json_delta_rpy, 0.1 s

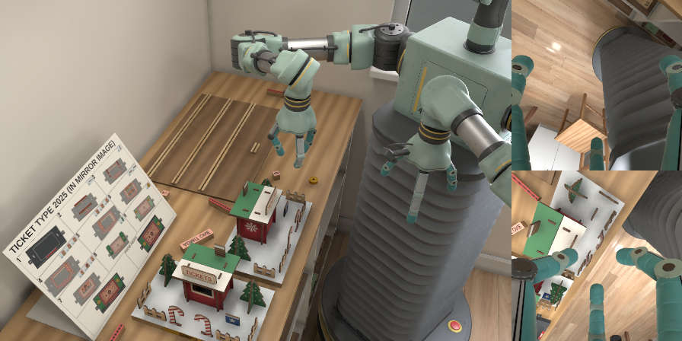R 381 -211 265, -2 0 -100, -49 87 1, 50, tips 0 -33 147, 29 17 146, -29 17 147. L 310 90 317, 0 0 -100, 0 -100 0, 142, tips 0 82 147, 71 -41 147, -71 -41 147. Base. Camera 1062 436 1053, -48 -56 -67, -76 65 0

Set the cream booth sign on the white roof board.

{"done": true}
